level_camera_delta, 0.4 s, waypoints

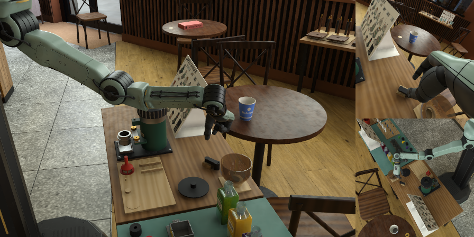R 125 706 1146, -23 96 13, 64 4 77, 16, tips 20 32 148, 21 80 150, 7 53 89, -13 48 80. Base. Camera 1680, 0 49 87, 100 1 0

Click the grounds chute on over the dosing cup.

R500596500500500500500t500500500i500500500m500500500r500500499 B500500500
